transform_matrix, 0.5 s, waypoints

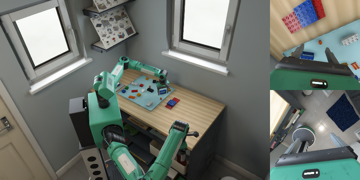R 447 -366 272, 0 0 -100, 0 -100 0, 110. L 592 413 77, 0 0 -100, -100 -4 0, 77. Base. Camera 123 -1094 1374, 11 78 -62, 98 -20 -8
right matrix: 1.000 0.000 -0.002 0.447 0.000 -1.000 0.001 -0.366 -0.002 -0.001 -1.000 0.272; gripper: 0.110
left matrix: 0.037 -0.999 0.000 0.592 -0.999 -0.037 0.002 0.413 -0.002 0.000 -1.000 0.077; gripper: 0.077
base: 0.000 0.000 0.000

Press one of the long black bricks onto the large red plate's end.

left matrix: -0.540 -0.842 -0.007 0.525 -0.842 0.540 0.000 0.532 0.004 0.005 -1.000 0.073
